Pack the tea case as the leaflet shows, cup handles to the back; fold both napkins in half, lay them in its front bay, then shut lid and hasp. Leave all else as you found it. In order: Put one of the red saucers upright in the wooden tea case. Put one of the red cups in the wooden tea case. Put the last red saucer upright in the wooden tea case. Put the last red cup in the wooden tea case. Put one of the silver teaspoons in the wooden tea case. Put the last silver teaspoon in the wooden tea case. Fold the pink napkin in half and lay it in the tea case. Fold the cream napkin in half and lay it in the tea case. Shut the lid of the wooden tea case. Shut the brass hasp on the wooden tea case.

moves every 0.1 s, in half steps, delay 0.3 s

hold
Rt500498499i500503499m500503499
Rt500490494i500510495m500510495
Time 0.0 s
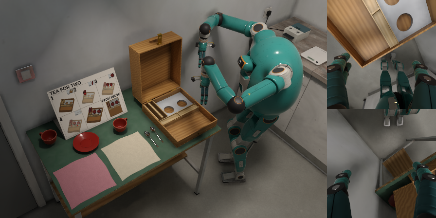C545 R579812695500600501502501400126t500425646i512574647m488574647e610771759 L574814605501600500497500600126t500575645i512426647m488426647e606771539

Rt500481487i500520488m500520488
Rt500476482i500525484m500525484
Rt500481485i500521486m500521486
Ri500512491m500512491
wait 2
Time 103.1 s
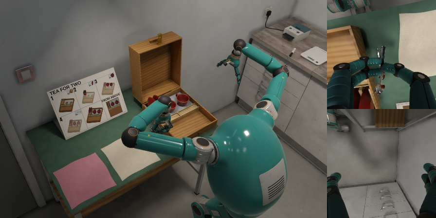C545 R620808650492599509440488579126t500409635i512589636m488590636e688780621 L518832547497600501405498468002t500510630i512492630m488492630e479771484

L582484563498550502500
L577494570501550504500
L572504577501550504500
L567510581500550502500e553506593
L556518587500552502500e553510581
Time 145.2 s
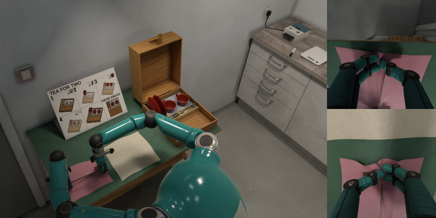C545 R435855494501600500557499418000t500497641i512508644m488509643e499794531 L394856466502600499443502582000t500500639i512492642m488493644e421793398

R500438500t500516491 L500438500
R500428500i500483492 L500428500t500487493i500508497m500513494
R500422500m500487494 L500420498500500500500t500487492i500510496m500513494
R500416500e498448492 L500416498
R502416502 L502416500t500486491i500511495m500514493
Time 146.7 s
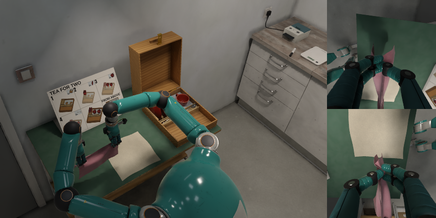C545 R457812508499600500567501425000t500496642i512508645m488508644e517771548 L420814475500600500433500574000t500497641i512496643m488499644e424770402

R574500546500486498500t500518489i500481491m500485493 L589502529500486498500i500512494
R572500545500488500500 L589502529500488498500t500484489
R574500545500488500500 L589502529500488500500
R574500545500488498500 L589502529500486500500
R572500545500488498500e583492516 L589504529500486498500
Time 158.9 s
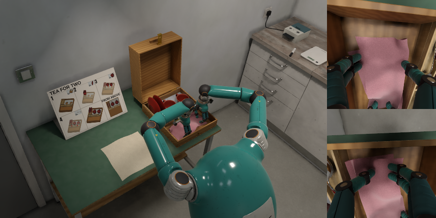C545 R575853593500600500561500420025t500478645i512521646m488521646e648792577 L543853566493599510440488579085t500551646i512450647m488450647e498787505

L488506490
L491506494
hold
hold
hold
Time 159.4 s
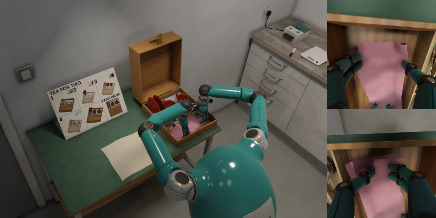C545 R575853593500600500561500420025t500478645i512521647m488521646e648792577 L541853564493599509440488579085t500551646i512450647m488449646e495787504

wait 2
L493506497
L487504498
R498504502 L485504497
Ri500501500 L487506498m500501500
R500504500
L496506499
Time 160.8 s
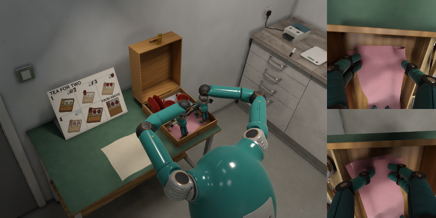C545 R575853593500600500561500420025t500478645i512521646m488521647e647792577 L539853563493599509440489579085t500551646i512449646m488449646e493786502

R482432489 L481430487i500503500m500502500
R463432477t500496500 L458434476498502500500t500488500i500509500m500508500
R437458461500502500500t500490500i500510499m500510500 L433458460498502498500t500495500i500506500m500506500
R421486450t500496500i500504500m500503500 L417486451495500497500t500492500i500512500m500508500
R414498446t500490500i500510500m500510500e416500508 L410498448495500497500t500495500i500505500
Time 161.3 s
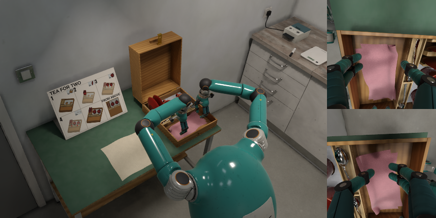C545 R573837591500600501561501420032t500475645i512524647m488524647e644787577 L535837561493599510440488579079t500548646i512451647m488452647e488777499

R414498446i500507500 L410496448496502499500t500496500i500505500m500505500
R413496444498502500500 L410494446496502499500i500502500m500502500
R415496443 L410496446t500492499i500508499m500507499
R415496443 L410496448498500498500t500498500i500502500m500503500
R416498445 L412498448498502498500t500494499i500504499m500505499
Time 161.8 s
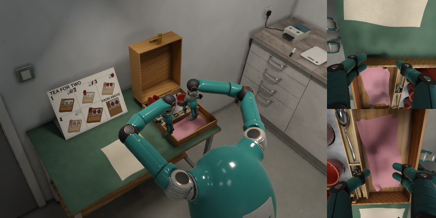C545 R551833577500600500560500420052t500465645i512534647m488534647e621788579 L512833547495600507441491580061t500539646i512461647m488461647e469776481

R414502446 L410500446498502498500t500502500i500498500m500499500
R415504443500502500500 L410502448496500499500t500502500
R415506443e416494466 L412506448496500499500i500498501e473496426
R416510445 L412508448498500498500
R416516445 L410514448498500498500
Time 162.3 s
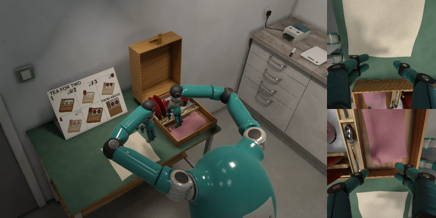C545 R527833562500600500559499419055t500463645i512536647m488536647e596789573 L487832532496600505442494581052t500534645i512465646m488465646e456777460

R418522447 L413522450498502498500
R423528450502502502500 L417528451496502499500
R428532453 L422530456496502499500
R444528462 L438528465498500498500
R460520473 L458520476498500498500
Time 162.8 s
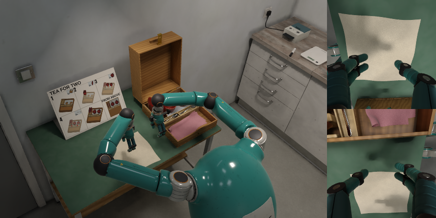C545 R504837547501600500558499419055t500463645i512536647m488536647e574789559 L463837518498600502442497582056t500536645i512464647m488464646e451778441

R479510488 L479510488
hold
hold
hold
hold
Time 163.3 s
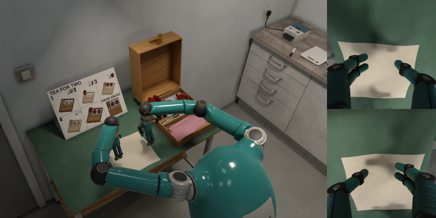C545 R492843539500600500558500418055t500463645i512536647m488536647e565791551 L451842510500600500443500582056t500536645i512464647m488464646e451779435

hold
R502514498 L500514500
R501536494498502498500 L501538496
R500552492 L501554494500500498500
R500556492 L501558494
R498544492 L501546496498500498500
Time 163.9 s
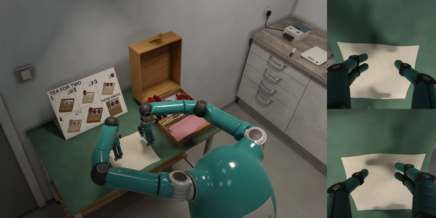C545 R492845539500600500557500418055t500463645i512536647m488536647e565793551 L451844510499600500443500582056t500536645i512464647m488464646e450781435

R499528496 L502528498
R500516500 L500516500
R500516500 L500512500
R500516502 L500514500
L498516500
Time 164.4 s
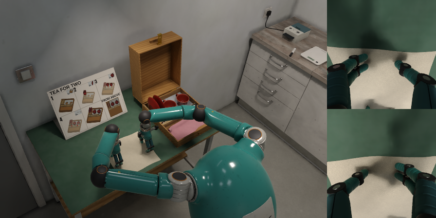C545 R492855537501600499557499418055t500463645i512536647m488536647e565799550 L451856509501600499443501582056t500536645i512464647m488464646e450785436

L498518500
L498516500
Lt500501501
hold
R500516502 Lt500502501i500502501m500501501
Rt500500501m500501501
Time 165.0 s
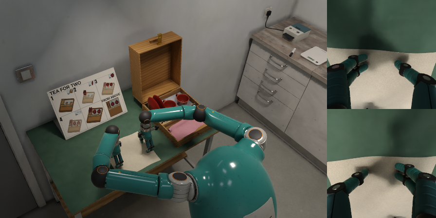C545 R492855537500600499557499418056t500463645i512536646m488535646e565799550 L451857509500600499443501582056t500536645i512463646m488464647e450785436

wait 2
Ri500501501m500502500 Lt500503501
Rt500503500i500497501m500498500 Lt500499500i500504500m500504500
Rt500507499i500495500m500495500 Lt500494499i500505499m500505499
Rt500514498i500490499m500490499 Lt500487497i500510498m500510498
R500516502498500498500t500519496i500486498m500486498 Lt500481496i500514498m500514498
Rt500522495i500483497m500483497 Lt500479495i500517497m500516497
R500516502t500524493i500480496m500483496 Lt500478493i500522496m500517496
Rt500516495i500482497m500488497 Lt500486496i500522497m500514497
Rt500505499i500485498m500494499 Lt500494499i500519498m500508499
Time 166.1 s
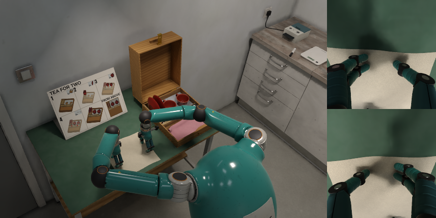C545 R492855537500600499557499418040t500472644i512531646m488526645e565799550 L451857508501600498443502582039t500525643i512465645m488473645e450786436

Rt500498503i500489500m500499502 L495510505t500500502i500514499m500503501
Rt500494504i500492500m500502502 Lt500503503i500508500m500501502
Rt500496503i500491500m500501502 Li500504501
Rt500500501i500489499m500498500 Lt500502502
Rt500504499i500487499m500496499 Lt500499501i500505500m500503501
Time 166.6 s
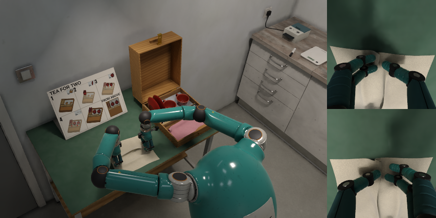C545 R493856536501600498557497418013t500488641i512524645m488514644e565799549 L452858508501600498443502582010t500510640i512482644m488485643e450786436

Rt500511495i500481496m500490496 Lt500492497i500510498m500508498
Rt500515493i500477494m500487495 Lt500488495i500513497m500511497
Rt500515493i500476493m500488496 Lt500484492i500518494m500515494
Rt500511495i500481494m500490497 Lt500487494i500518494m500512495
Rt500509496i500487496m500491497 Lt500489495i500518494m500511496
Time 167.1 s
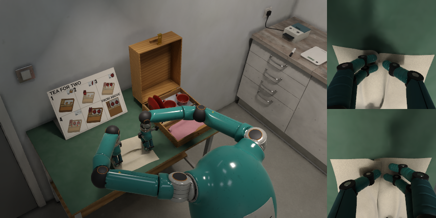C545 R493856536501600498557497418000t500495639i512516644m488507642e565799549 L452858508501600498443502582002t500506640i512484644m488490643e450786436

Rt500507497i500490497m500491497 Lt500489494
Rt500508497i500489497 Lt500488494i500516494m500512496
R498502502t500490508i500510505m500505505 L498502500i500516494
Rt500490508m500505505 Lt500488494i500515494
Rt500492507m500503504 Lt500488494i500515495m500511495
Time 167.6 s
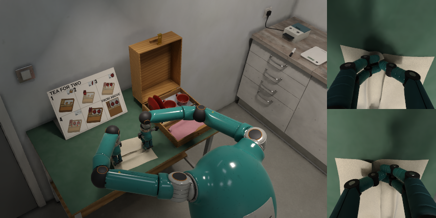C545 R493856537501600498557498418000t500501637i512505642m488502642e565800550 L452858509501600499443501582000t500502639i512490643m488494643e450786436

Rt500496505m500501503 Li500515494m500511495
Rt500499503m500500502 Lt500487493
Rt500500503m500498502 Li500516493m500511495
Rt500501502m500497501 Lt500486492
Rt500504498i500496499m500496498 Lm500512495
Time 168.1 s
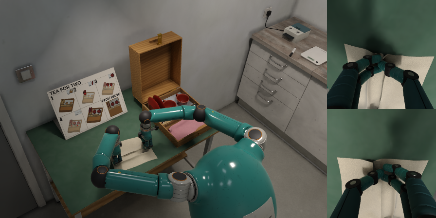C545 R492855537500600499557499418000t500498644i512512645m488503646e565799550 L452857509501600499443501582000t500501640i512492644m488497642e450785436

Rt500514492i500486495m500488494 Li500517493
Rt500523485i500478491m500480489 Lt500485491
Rt500522485m500480489 Li500517492m500512494
R498510500500500498500 Lm500512494
Rt500519487
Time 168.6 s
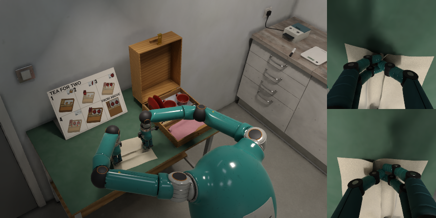C545 R493855537500600498557499418000t500501643i512507644m488502645e565799550 L452857509501600499443501582000t500501641i512493645m488497643e450785436

hold
hold
R498498502 L496494501
R498486502t500518488i500487494m500482491 L496484501
R500480500t500508494i500494497m500492495 L500480500t500493495i500509495m500504497
R502480500t500498500i500498500m500499499 L502480498t500503501i500501499m500496501
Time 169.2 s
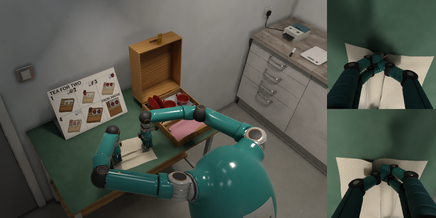C545 R492855537501600498557498418000t500503642i512505644m488501645e565799550 L451857509501600499443501582000t500501641i512493645m488498643e450785436

R502482500502500500500t500481503i500511502m500515501 L501482496t500520504i500486501m500481503
R500484500t500474503i500518502m500518501 L501486496t500528505i500474502m500478504
R500490498t500469503i500525502m500531501 L502492498t500537504i500469501m500473503
Rt500469501i500527501m500525501 Lt500528501i500474500m500474501
Ri500521500m500523500 L500500500t500516500i500486500
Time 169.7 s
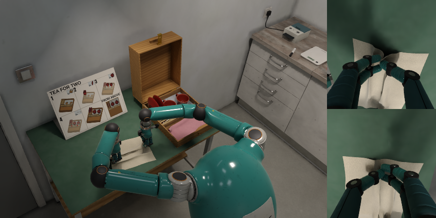C545 R492850537501600499557499418005t500489644i512512646m488510646e565796550 L451852508501600499443501582015t500516644i512483646m488485645e450783434

Ri500513500 Lm500488500
hold
hold
hold
hold
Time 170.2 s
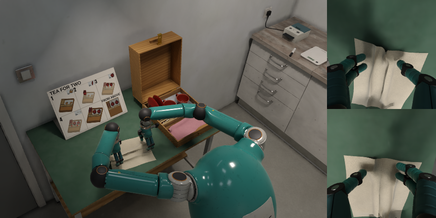C545 R493850537501600499557499418064t500459645i512540647m488539646e565796550 L451851508501600499443501582065t500542645i512459647m488460647e450783434

hold
hold
R500502502
L500502502
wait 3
R502508500 L502506500
R502518500 L502518500
R500526500 L500526500
R500528498 L500528500
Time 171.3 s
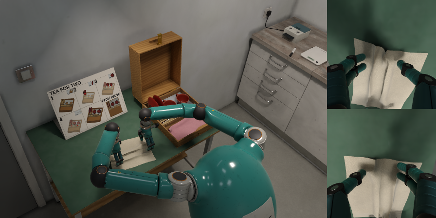C545 R493850537501600499557499418065t500458645i512540647m488540646e565797550 L452851508501600499443501582066t500542645i512459647m488459647e450783435

R500524500 L500524500
R500518500 L500516498
L500514498
R500514500 L498512500498500498500
R500512500m500501501
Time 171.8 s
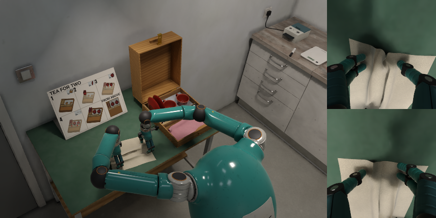C545 R493855537501600499557499418065t500458645i512541646m488540646e565799550 L452857508500600499443501582066t500542645i512459646m488459646e450785435

Ri500501501
L500510498
R500510500m500502501
Rt500497501i500505501m500505501 Lt500505501i500496501m500495501
Rt500496501m500506501 Lt500506501
Ri500506500m500507500 Li500495500m500494500
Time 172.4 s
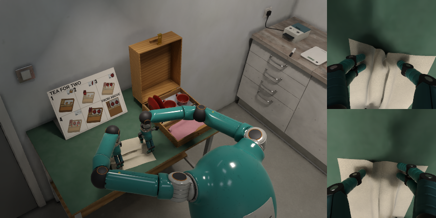C545 R493855536501600499557499418066t500458645i512541647m488540647e565799550 L452857508501600499443501582067t500542645i512458647m488459647e450786435

R500510500t500495500i500506500m500507500 L500510498t500507500i500495500m500494500
Rt500495500i500507500m500507500 Lt500508500i500495500m500494500
Rt500494500 Lt500508500i500496500m500495500
Rt500492500i500508500m500509500 Lt500511500i500492500m500492500
Rt500491500i500508500 Lt500512500i500491500m500491500
Rt500491500 Lt500512500
R500512500t500492500m500507500 Li500493500
